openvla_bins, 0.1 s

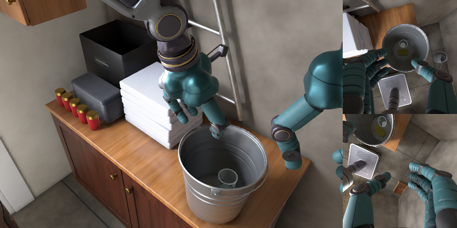R 272 89 512, 1 76 65, 97 16 -20, 60, tips 0 -45 232, 37 42 234, 0 43 235, -37 43 234. L 91 15 791, 30 58 76, 55 54 -63, 79, tips 0 55 232, 37 -52 235, 0 -52 235, -37 -52 234. Camera 934, 0 -76 -66

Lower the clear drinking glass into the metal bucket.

128 128 128 128 128 128 76 128 128 128 128 128 128 128 128 128 128 128 128 128 128 128 128 128 128 101 128 128 128 128 128 128 128 128 128 128 128 128
